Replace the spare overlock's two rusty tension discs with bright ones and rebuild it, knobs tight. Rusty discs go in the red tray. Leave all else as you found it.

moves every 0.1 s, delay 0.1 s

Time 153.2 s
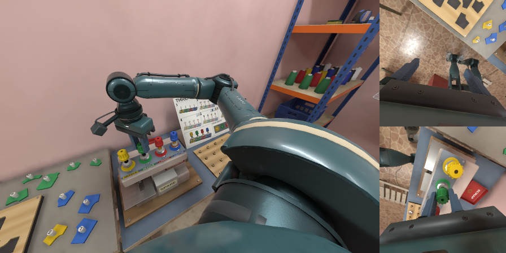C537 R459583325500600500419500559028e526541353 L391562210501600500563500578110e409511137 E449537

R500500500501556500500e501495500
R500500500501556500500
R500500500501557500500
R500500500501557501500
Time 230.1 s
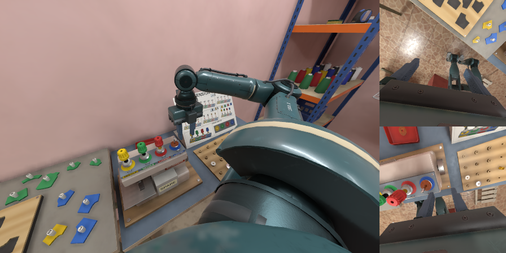C537 R493579341499600499586501552041e563542346 L391562210500600500563500578110e409510137 E449537

R480486496
R488503498
R494518499
R498529500
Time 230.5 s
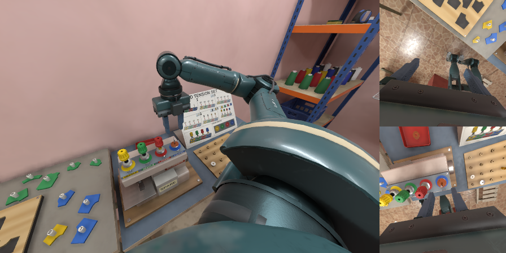C537 R485576340499600499586501551041e557542349 L391562210501600500563500578110e409510137 E449537

R500531500500500500500
R500526500
R500517500
R500508500
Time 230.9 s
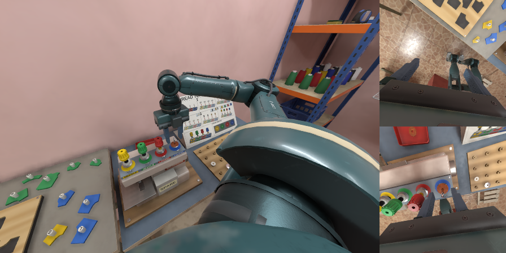C537 R485587340500600499586501551041e558545348 L391562210501600500563500578110e409510137 E449537

hold
hold
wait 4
R500503500
R500506500
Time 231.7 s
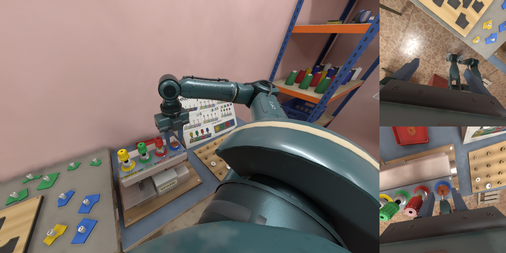C537 R485588340499600499586501551041e558545348 L391562210501600500563500578110e409510137 E449537

R500508500
R500508501
hold
hold
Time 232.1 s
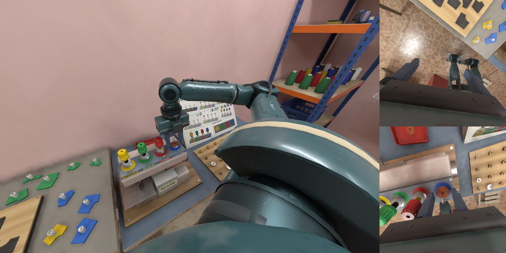C537 R485592340500600499586501551041e559545348 L391562210501600500563500578110e409510137 E449537

hold
R500500499500500500485
hold
R500500500
